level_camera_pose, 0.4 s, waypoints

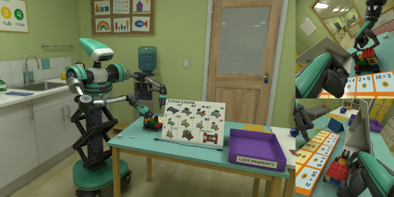R -2 558 1702, 20 91 37, 89 -1 -45, 27, tips 16 19 107, 17 76 108, 6 45 63, -11 43 56, -22 41 51. L 113 515 1825, -9 91 -40, -3 40 92, 0, tips 21 -44 80, 17 -47 124, 6 -44 75, -10 -40 66, -22 -38 60. Base. Camera 655, 0 23 97, 100 -1 0
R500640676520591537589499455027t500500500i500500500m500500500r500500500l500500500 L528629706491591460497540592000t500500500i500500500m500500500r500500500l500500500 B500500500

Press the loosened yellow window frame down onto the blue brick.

R500640676521591537588499453011t499507498i501493497l501500501 L528629706491591460498540592000t501500500i499499500 B500501500
